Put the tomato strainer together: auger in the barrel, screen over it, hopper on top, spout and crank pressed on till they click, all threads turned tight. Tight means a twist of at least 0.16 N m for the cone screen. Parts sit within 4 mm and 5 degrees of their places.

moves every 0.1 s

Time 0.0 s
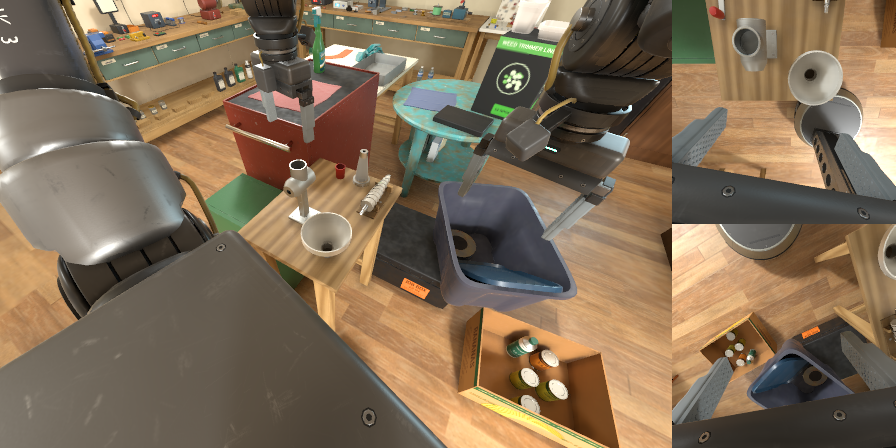C550 R561567312500600500429500570110e566477244 L476567371500600500572500430110e422486338 E544550

hold
B500500502
B500500507
B500500514
B500500522
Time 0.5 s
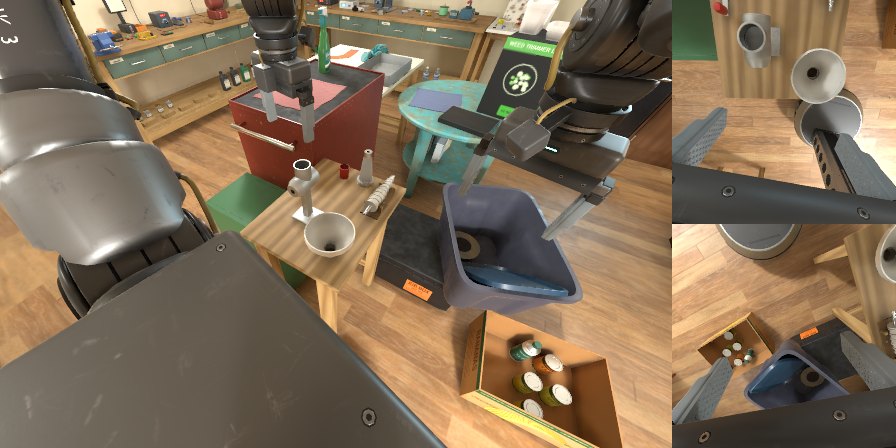C549 R561567312500600500429500570110e566477244 L476567371500600500572500430110e422486339 E544550

L498500500 B500500529
B500500535
R499500500 B500500542
B500500548
B500500554
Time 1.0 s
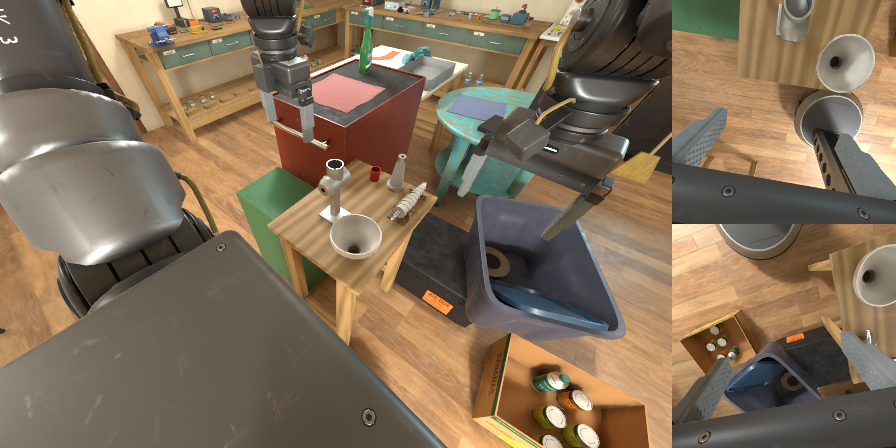C550 R561567312500600500429500570110e566477243 L476567371500600500572500430110e424486340 E544550

R499499500 L499500499 B500500560
B500500566
B500500570
R499500500 B500500573
B500500578
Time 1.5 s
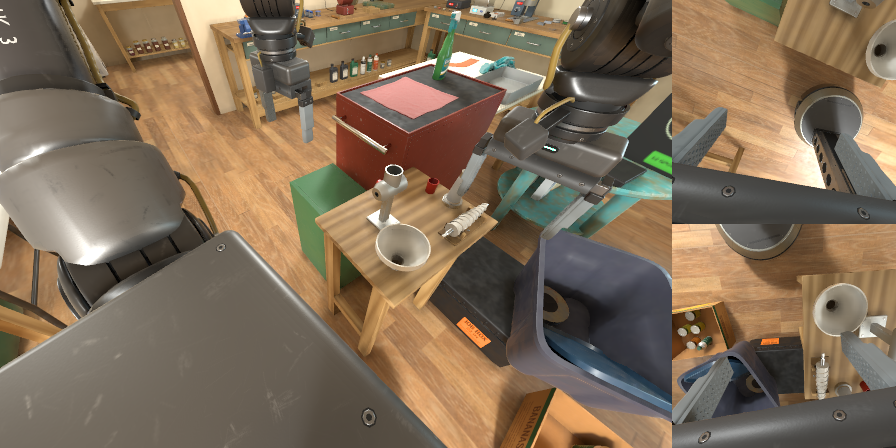C550 R561567312500600500429500570110e566477242 L475567371500600500572500430110e425487340 E544550

B500500581
L499499500 B500500583
B500500587
B500500588
B500500589
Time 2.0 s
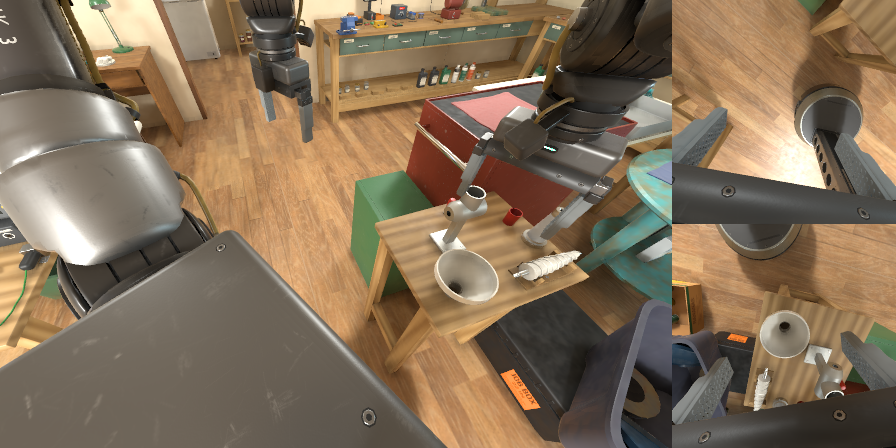C550 R561567312500600500429500570110e566477242 L475567371500600500572500430110e425486340 E544550

B500500588
B500500588
B500500589
B500500586
B500500584
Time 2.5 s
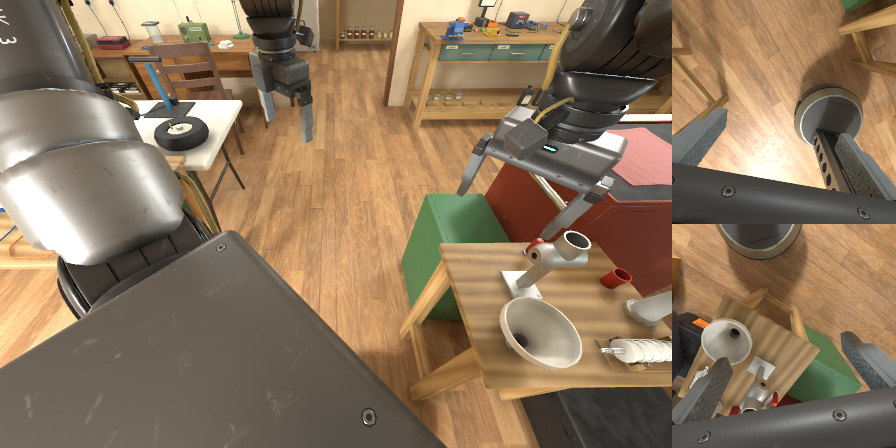C550 R561567312500600500429500570110e567477242 L475567371500600500572500430110e425487340 E544550

L500500499 B500500581
B500500578
B500500576
B500500571
B500500565
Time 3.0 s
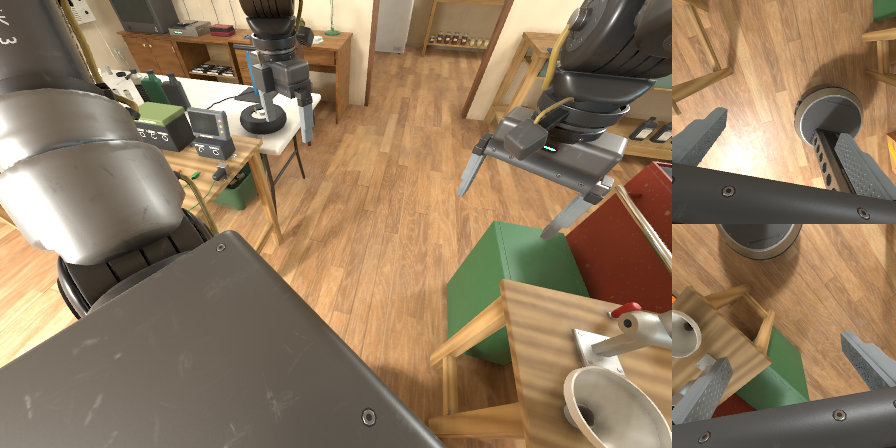C550 R561567312500600500429500570110e566477243 L475567371500600500572500430110e424487340 E544550

B500500560
B500500556
L502499499 B500500549
B500500543
R501500499 B500500537
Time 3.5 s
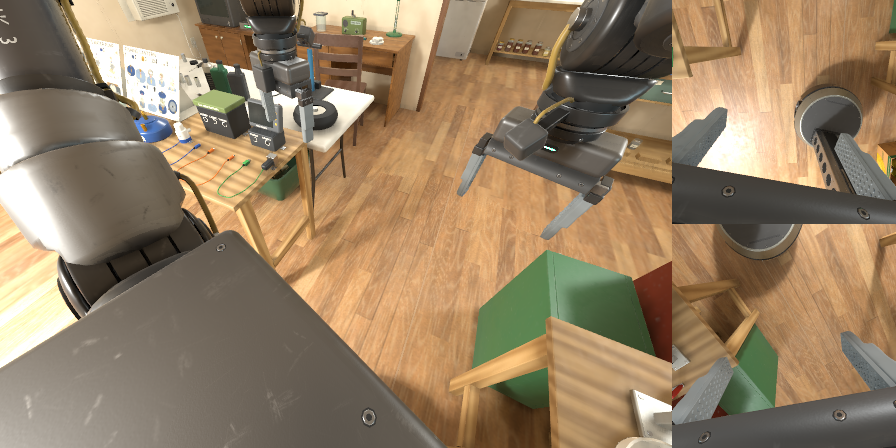C550 R561567312500600500429500570110e566477244 L476567371500600500572500430110e424486339 E544550

L501500500 B500500530
B500500523
B500500516
R502500499 L502500500 B500500508
B503500503
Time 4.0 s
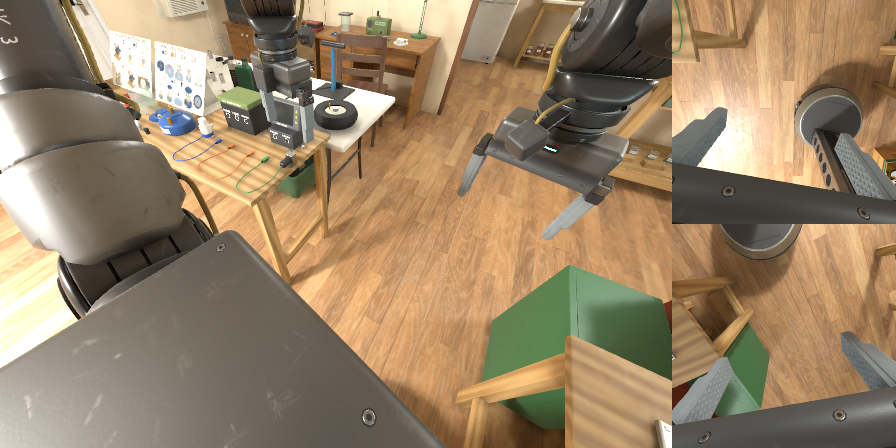C550 R561567312500600500429500570110e566477244 L476567371500600500572500430110e422486338 E544550

B512500500
R501500500 B525500500
B538500500
L504502504 B549500500
B558500500
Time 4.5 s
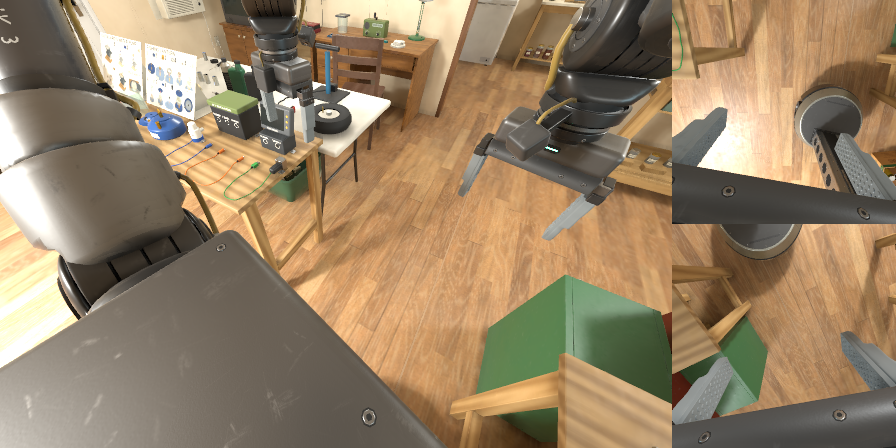C549 R561567312500600500429500570110e564477242 L476567371500600500572500430110e421486337 E544550

B564500500
B567500501
B565500501
B560500501
B554500501
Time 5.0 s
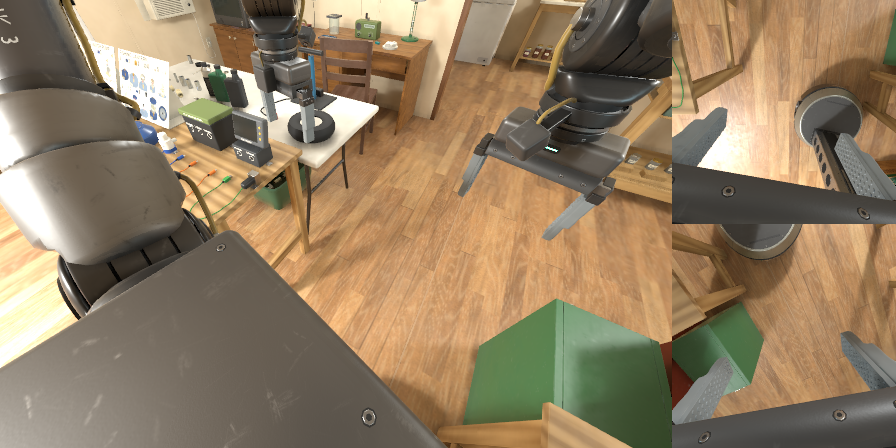C550 R561567312500600500429500570110e565477244 L476567371500600500572500430110e422486338 E544550

B545500501
B533500500
B520500500
hold
hold
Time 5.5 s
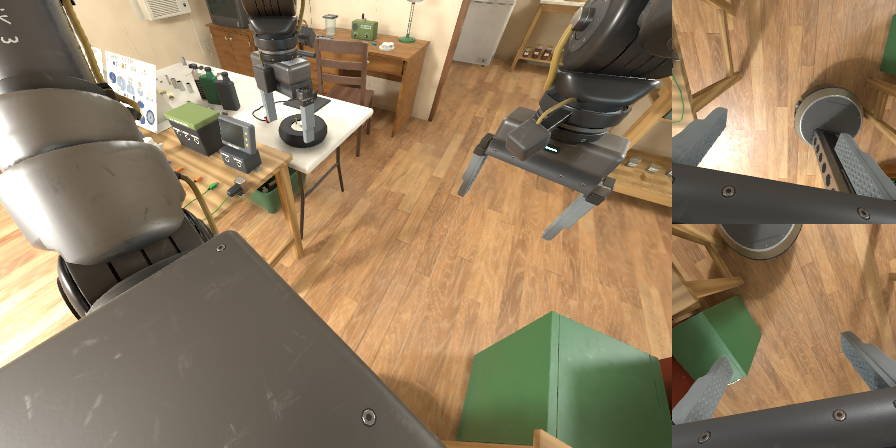C550 R561567312500600500429500570110e565477244 L476567371500600500572500430110e422486338 E544550

B501500500
B502500500
B504500500
B504500500
B506500500
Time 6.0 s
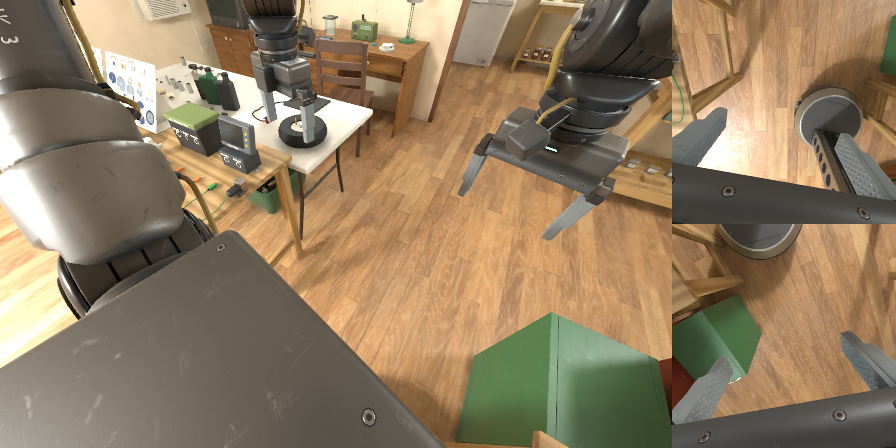C550 R561567312500600500429500570110e565477244 L476567371500600500572500430110e422486338 E544550

B506500500
B507500500
B507500500
B509500500
B509500500
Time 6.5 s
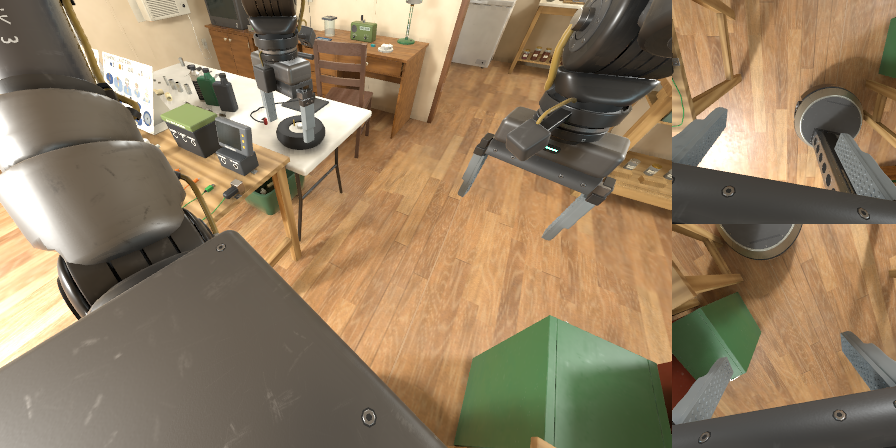C549 R561567312500600500429500570110e566477244 L476567371500600500572500430110e422486338 E544550

B510500500
B510500500
B511500500
B511500500
B511500500
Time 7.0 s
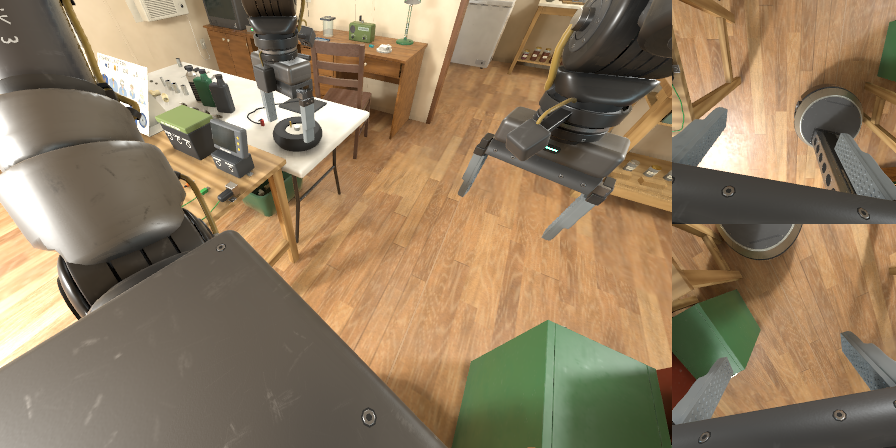C549 R561567312500600500429500570110e566477244 L476567371500600500572500430110e422486339 E544550

B511500500
B511500501
B512500501
B511500500
B511500500
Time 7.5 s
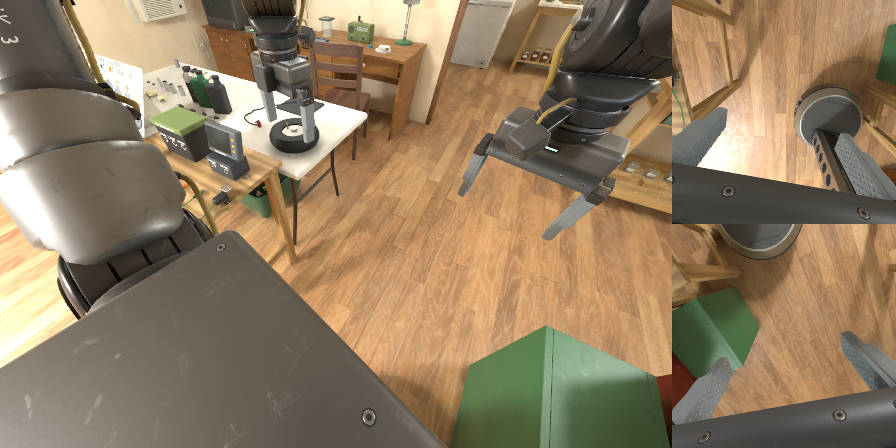C550 R561567312500600500429500570110e566477244 L476567371500600500572500430110e422486338 E544550

B511500500
B511500500
B510500500
B509500500
B508500500
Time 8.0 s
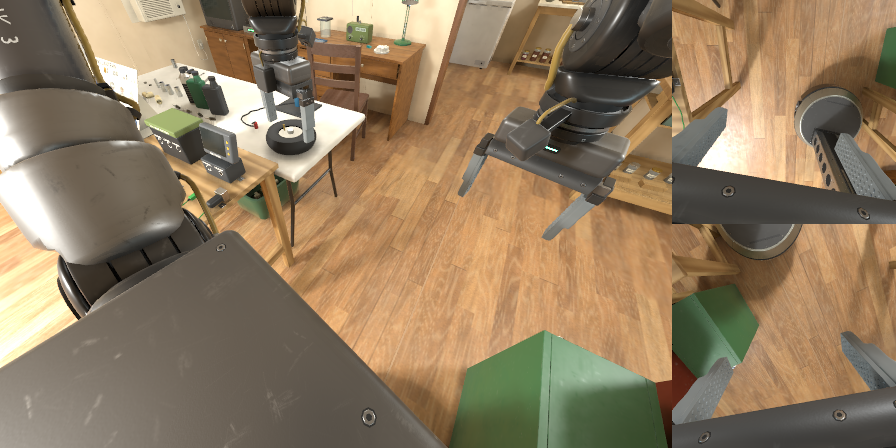C550 R561567312500600500429500570110e566477244 L476567371500600500572500430110e422486338 E544550

B508500500
B508500500
B507500500
B506500500
B505500500
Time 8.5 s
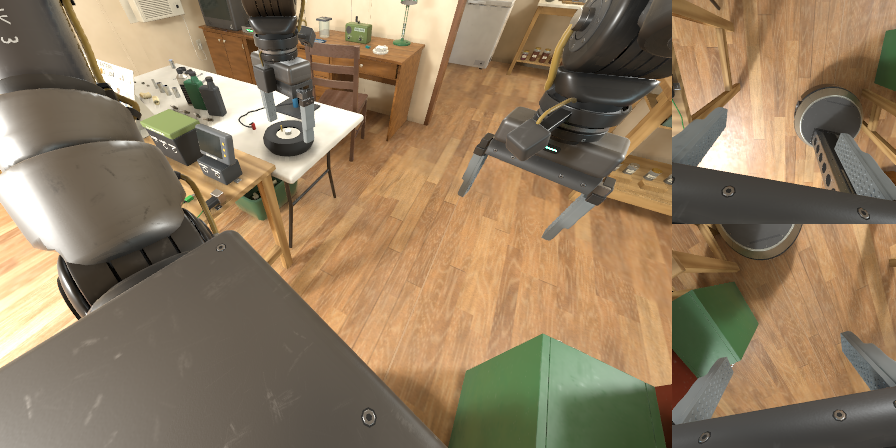C550 R561567312500600500429500570110e566477244 L476567371500600500572500430110e422486338 E544550

B504500500
hold
B501500500
hold
hold
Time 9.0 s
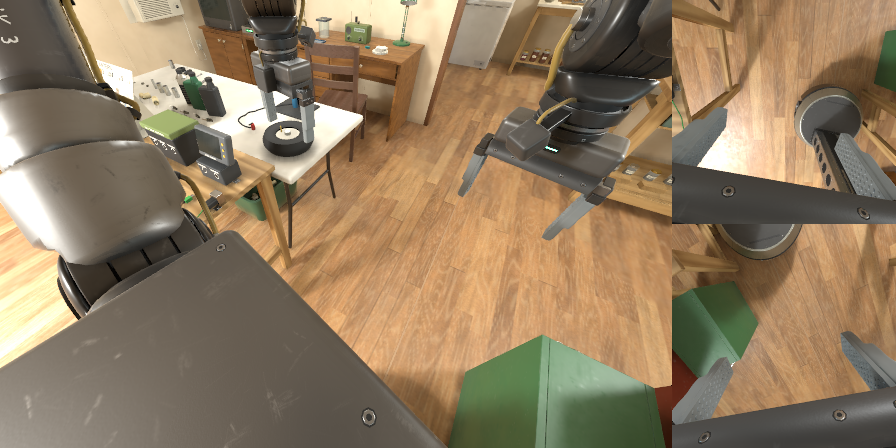C550 R561567312500600500429500570110e566477244 L476567371500600500572500430110e422486339 E544550

hold
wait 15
B500500497
B500500489
B500500478
B500500467
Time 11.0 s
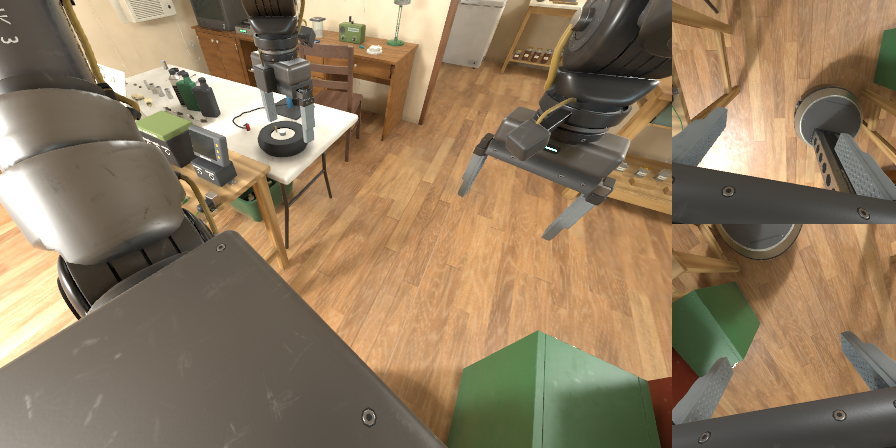C550 R561567312500600500429500570110e567477244 L476567371500600500572500430110e424486339 E544550

R502500499 L503499499 B499500457
B499500448
R502500498 B499500440
L501500500 B500500432
B500500427
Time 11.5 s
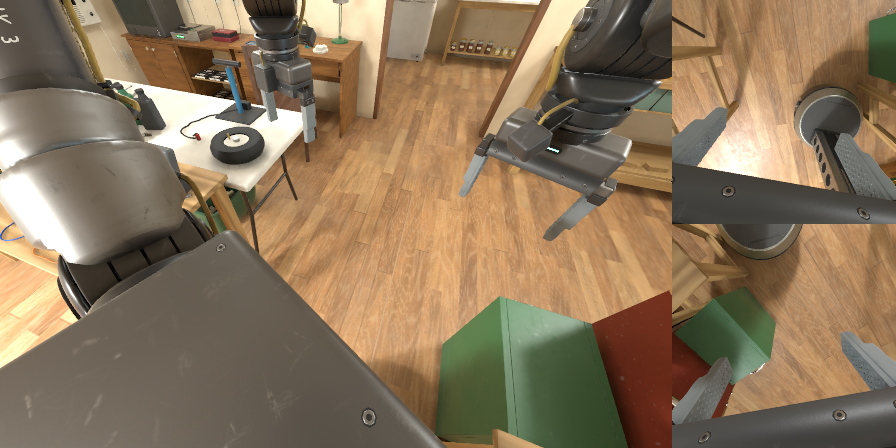C550 R561567312500600500429500570110e566477244 L476567371500600500572500430110e423486339 E544550

B499500421
B499500418
B499500416
L500499498 B499500415
B499500416
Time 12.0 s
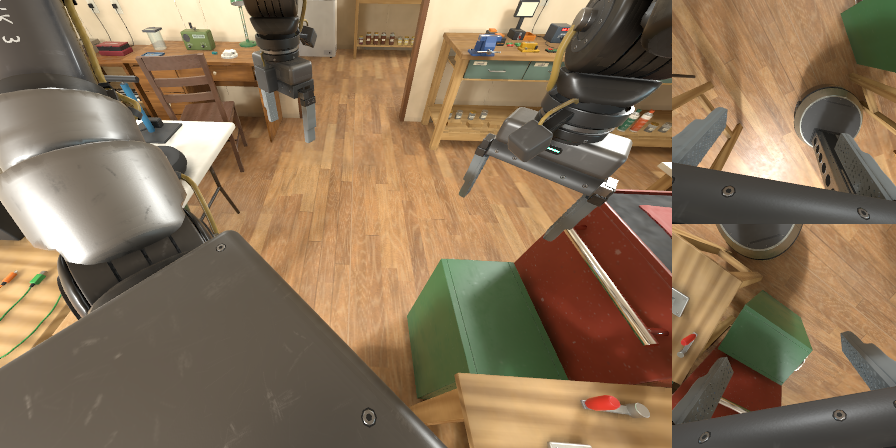C550 R561567312500600500429500570110e566477244 L476567371500600500572500430110e423486339 E544550

B500500418
B500500421
B499500426
B499500433
B499500440
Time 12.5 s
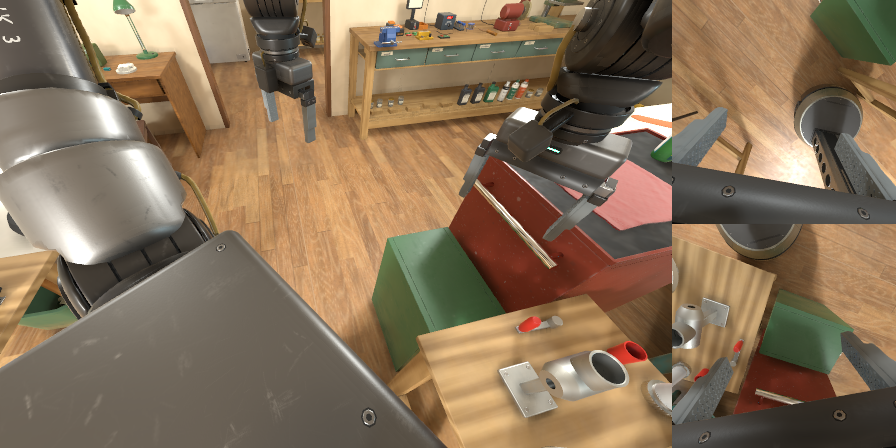C550 R561567312500600500429500570110e566477244 L476567371500600500572500430110e423486339 E544550

L498499499 B500500448
B500500457
R499500501 B500500467
B499500478
L498500500 B500500488
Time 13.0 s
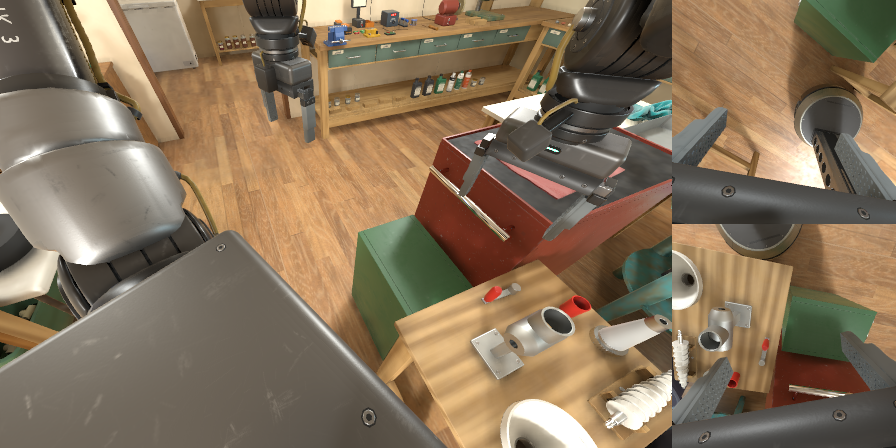C550 R561567312500600500429500570110e566477244 L476567371500600500572500430110e422486338 E544550

R498499500 L497500499
hold
hold
hold
hold
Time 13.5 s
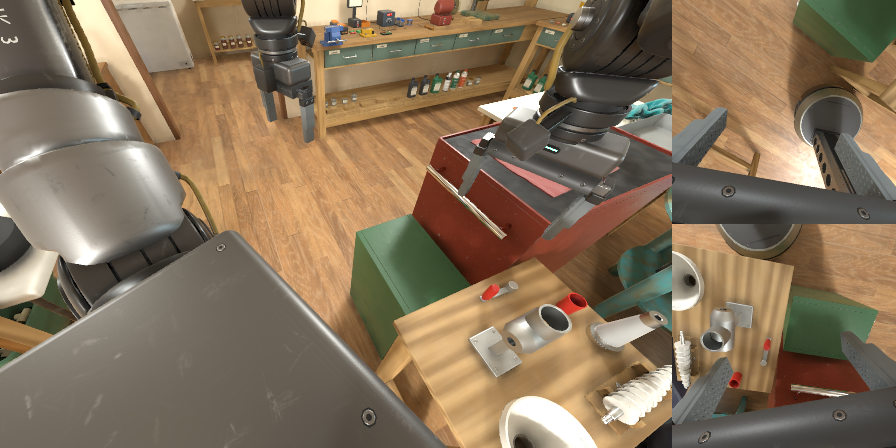C550 R561567312500600500429500570110e566477244 L476567371500600500572500430110e422486338 E544550

hold
hold
hold
R500501500 L500501500
R500506500e500506500 L500506500e500506500
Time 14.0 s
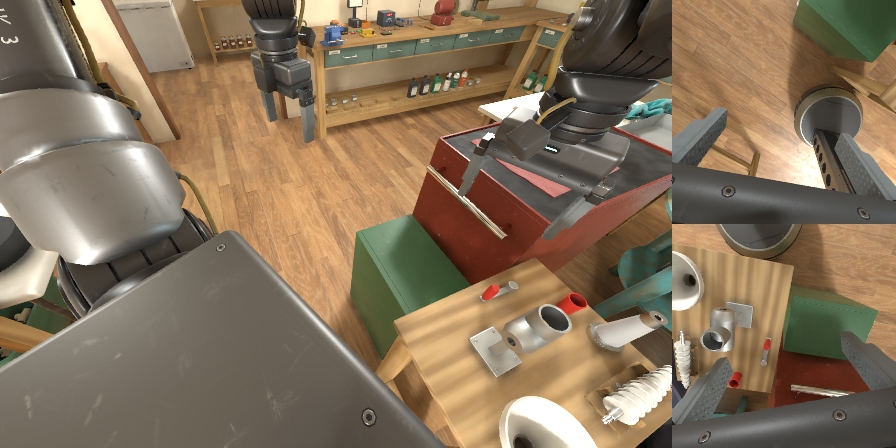C550 R561567312500600500429500570110e566477244 L476567371500600500572500430110e422486339 E544550

R500514500e500515500 L500514500e500515500
R500522500e500522500 L500522500e500522500
R500525500e500524500 L500525500e500524500
R500523500e500523499 L500522500e500523499
R500515499e500517499 L500515499e500517499
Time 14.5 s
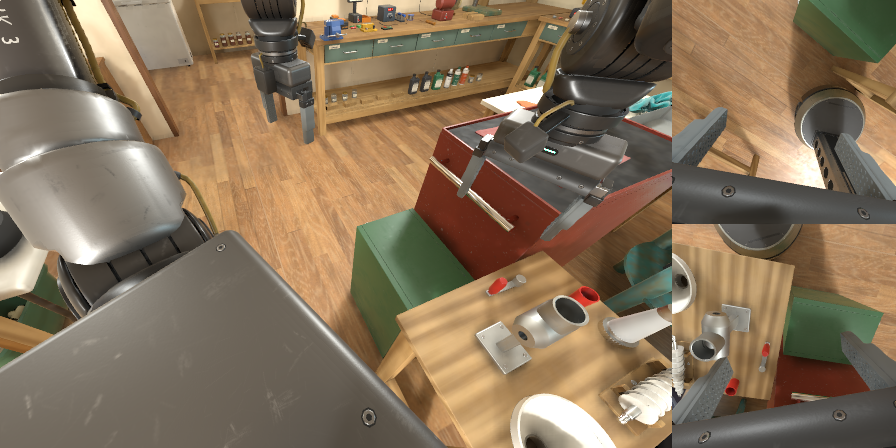C550 R561567312500600500429500570110e566476244 L476567371500600500572500430110e422485338 E544550

R500506499e500508499
hold
hold
hold
hold
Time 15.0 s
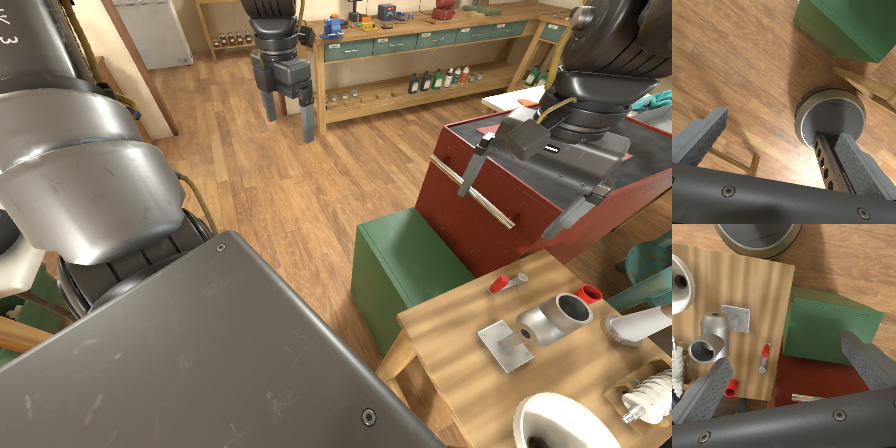C549 R561567312500600500429500570110e566477244 L476567371500600500572500430110e422486339 E544550

hold
E489500
E465500
E433500
E400500
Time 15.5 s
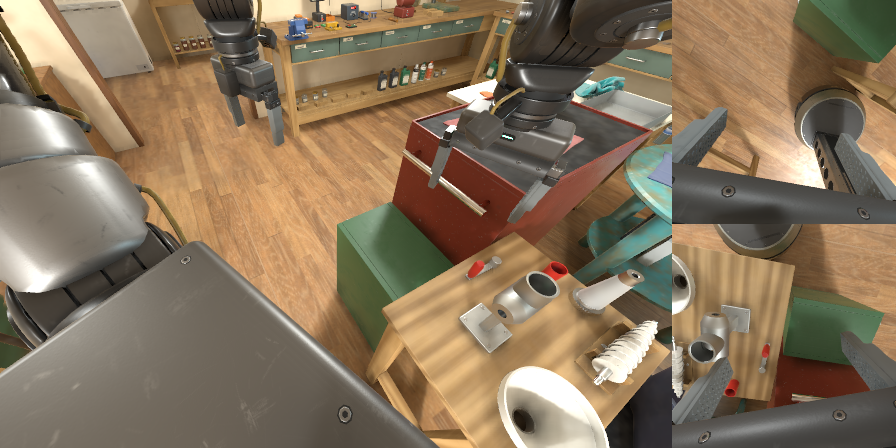C549 R547567321500600500418500558110e563477255 L454567365500600500582500442110e406486325 E535550

E372500
E353500
E345500
E347500
E361500
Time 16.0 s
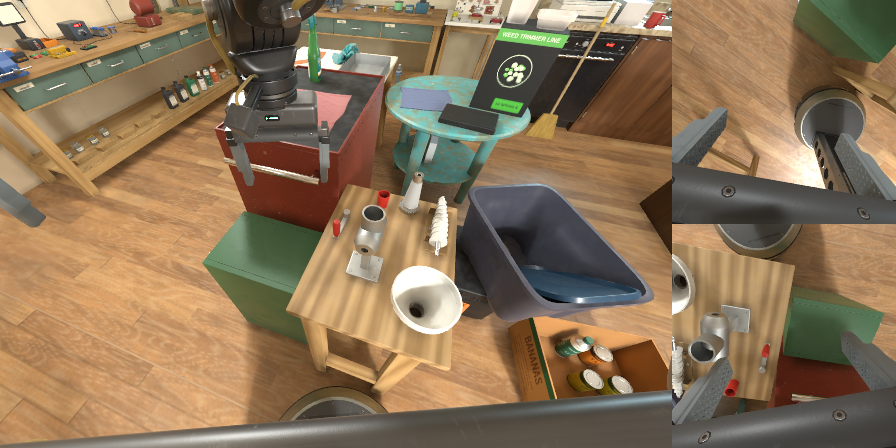C549 R472567328500600500401500486110e529477291 L374567297500600500599500514110e367486234 E492550

E386500
E419500
hold
hold
hold
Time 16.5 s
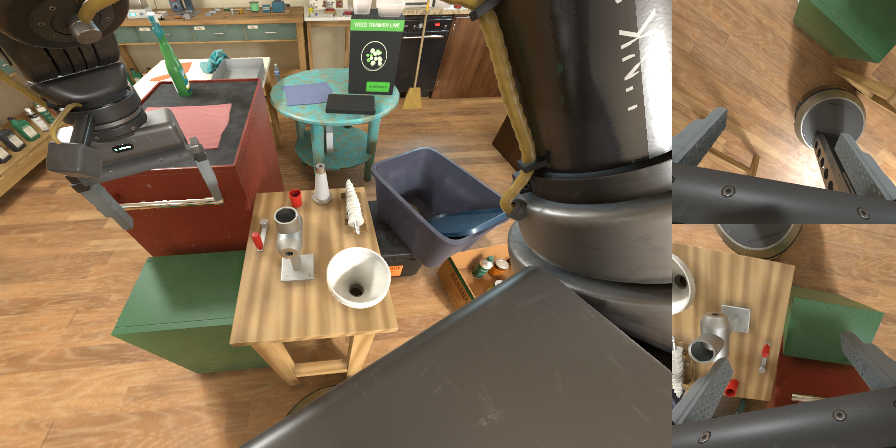C549 R440567313500600500412500453110e507477298 L359567250500600500588500547110e374486189 E472550

hold
hold
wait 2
R509504511500512500470
R519508522500526500500
R530513535500541500500e521507538
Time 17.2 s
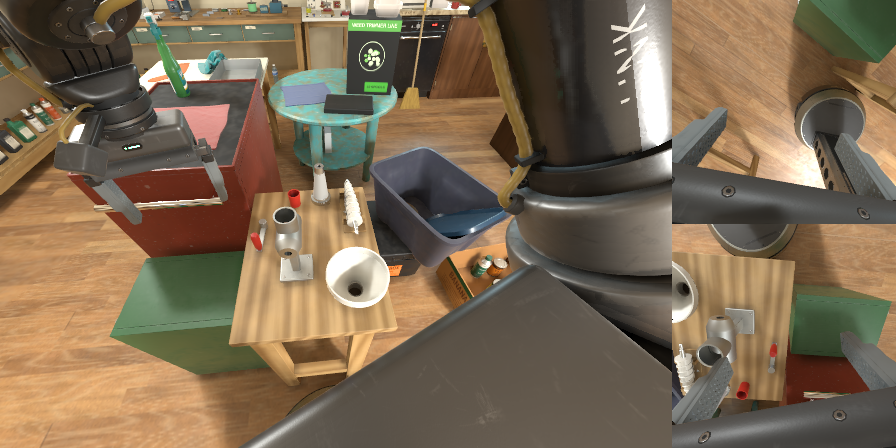C549 R443568317500600500406500467103e509477302 L359567249500600500588500548110e374486188 E472550

R535515542500549500500
R538518546500553500500
R539520546500554500500e529517547
R538521544500554500500e530521547
R538523544500554500500
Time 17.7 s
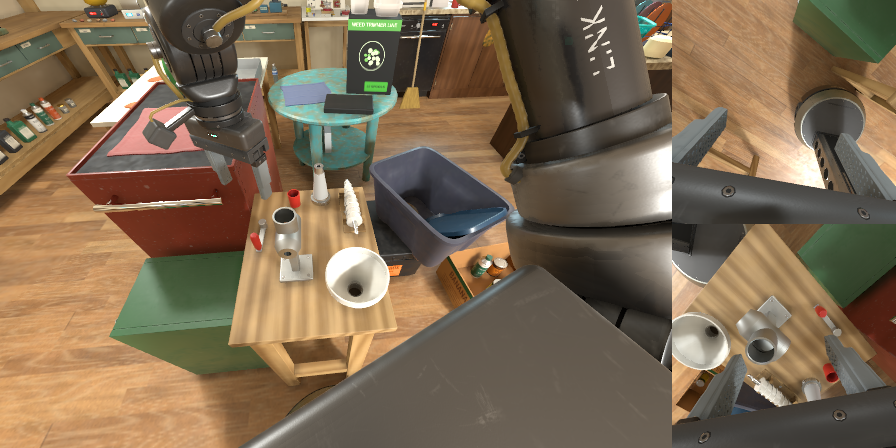C549 R461577338500600500414500551080e522484324 L359567249500600500588500548110e374486188 E472550

R539525546500555499500e530528542
R540527546500555499500e530531540
R539529546500555499500
R538530545501554500500e531535534
R538532545501554500500e531538532
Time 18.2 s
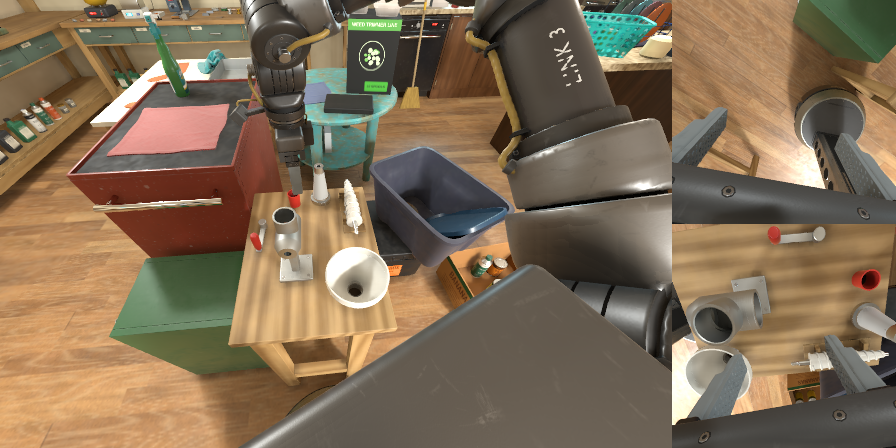C550 R480590360500600499490501599080e537499343 L359567249500600500588500548110e374486188 E472550

R539533545501554500500
R539535546500554499500
R538536545500554499500
R538538545501554500500
R537539544501554500500
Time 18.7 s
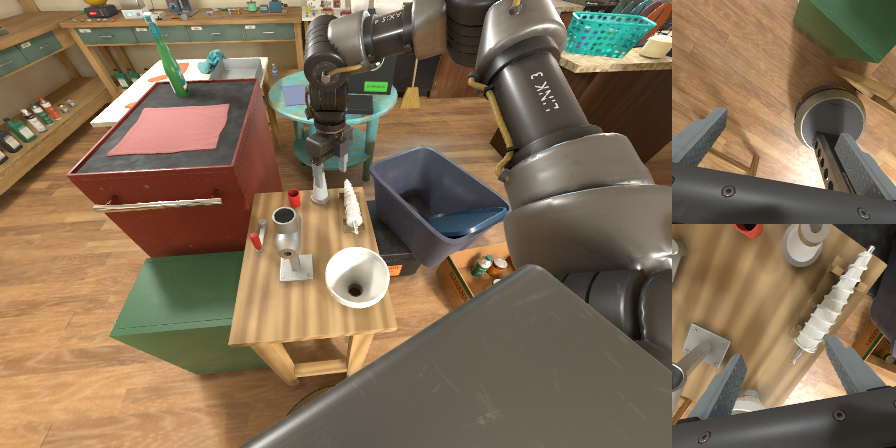C549 R497606380500600499567501574080e550517354 L359567249500600500588500548110e374486188 E472550

R537540544501553500500
R535539542500550500500
R523526528501533500500
hold
R500500501501502500500 L499500499
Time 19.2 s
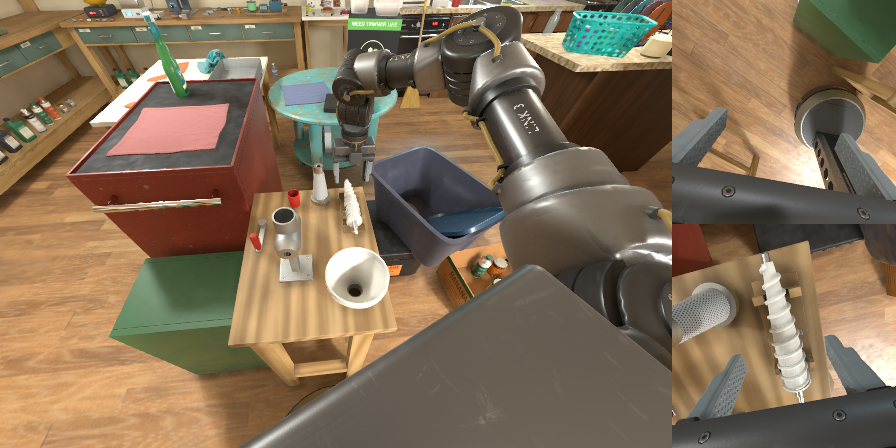C550 R512623398500600499600500508080e554532358 L359567249500600500588500548110e374486187 E472550

hold
hold
R499510500500499500490
R499521500
R499531499
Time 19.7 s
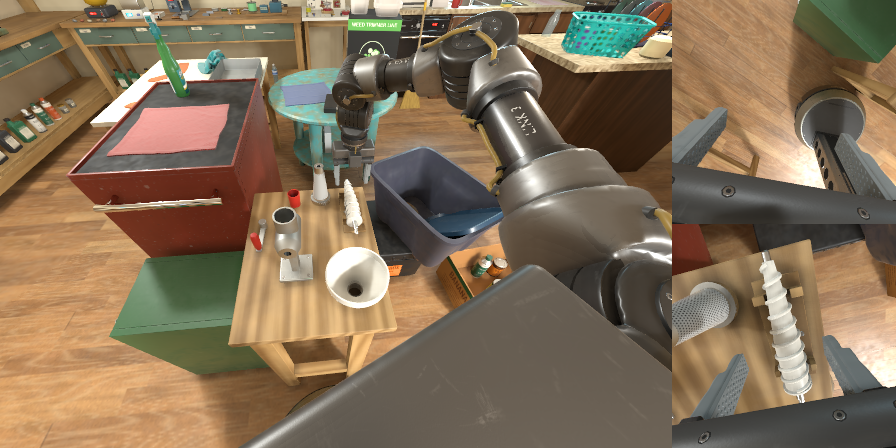C549 R512624398500600500600500509076e554534359 L359567249500600500588500548110e374486188 E472550

R499534500
R500535499
R500534500
R500530500501500500500
R499527500
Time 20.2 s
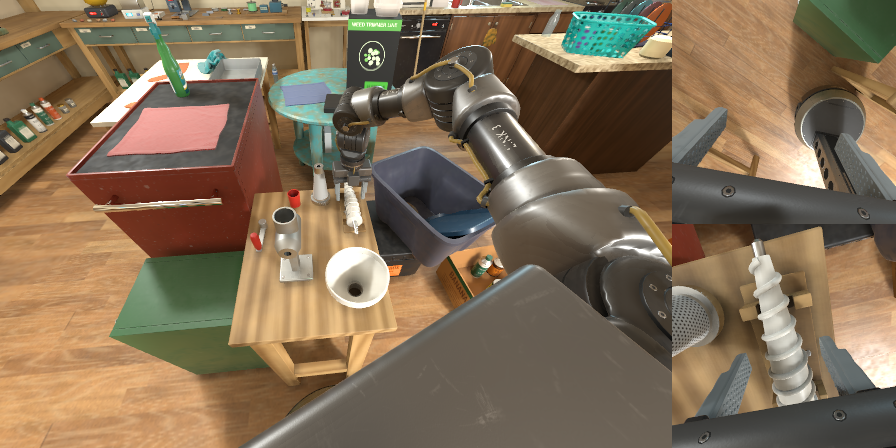C549 R512642398500600500600500509070e552545360 L359567249500600500588500548110e374486188 E472550

R499517499
hold
hold
R501499500
hold
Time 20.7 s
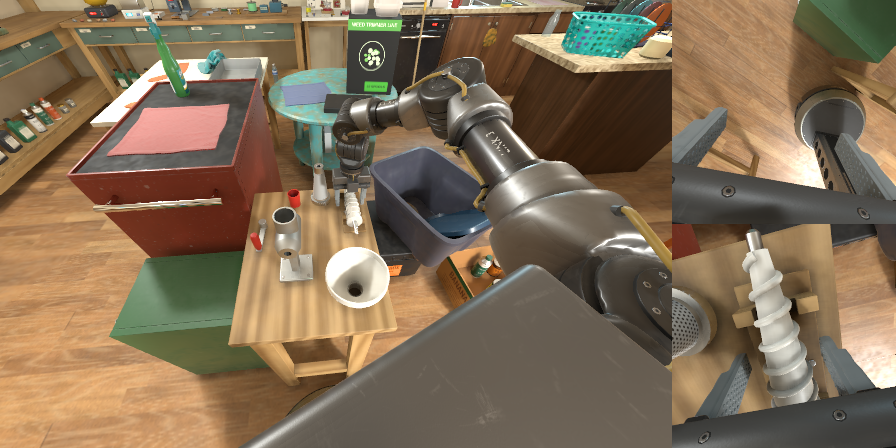C549 R511647397500600500600500509070e552548361 L359567249500600500588500548110e374486188 E472550

hold
R500500500500500500460
R500500500500500500460
R500500500500500500460
R500500500500500500460
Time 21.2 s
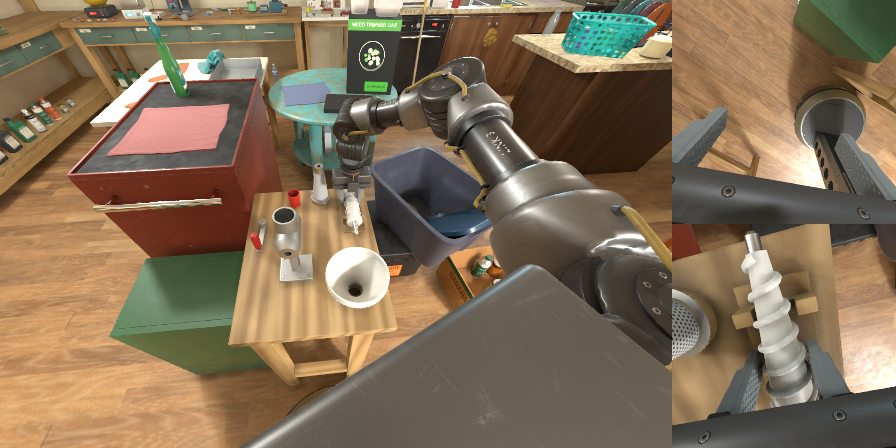C549 R512647398500600500600500509042e552548361 L359567249500600500588500548110e374486188 E472550

R500500500500500500460
R499500500500500500490
R499498500500500500490
R499491500500500500490
R499482500
R499470499
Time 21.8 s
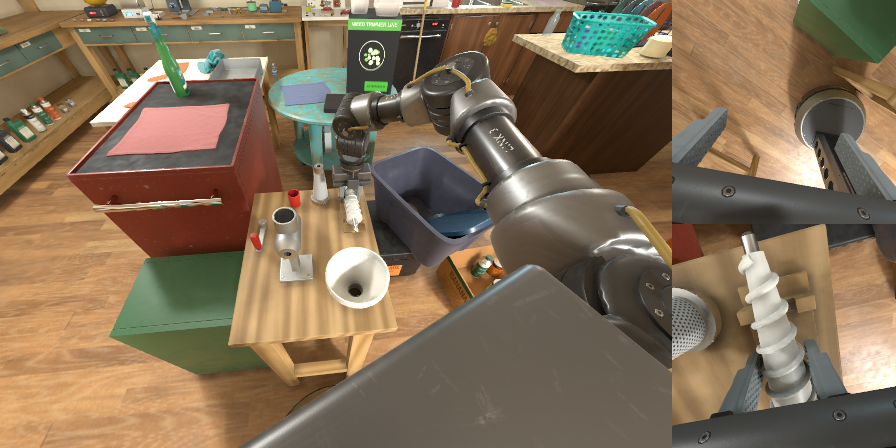C550 R511643397500600500600500509041e552546360 L359567249500600500588500548110e374486188 E472550

R496460498
R492449499
R487443499
R481446497
R474452495500500501500
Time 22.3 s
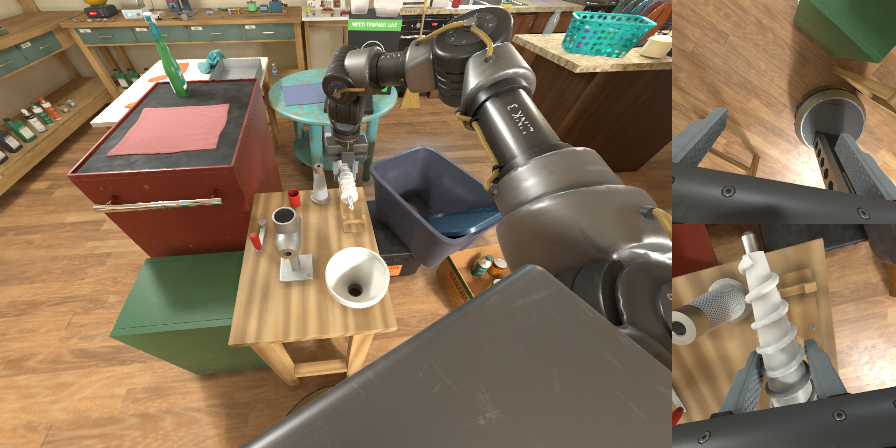C550 R505618397500600501600500509041e551532358 L359567249500600500588500548110e374486188 E472550

R465463492499500502500
R457473490499500502500
R448485487499499503500
R441494485500499504500
R441502485500499504500
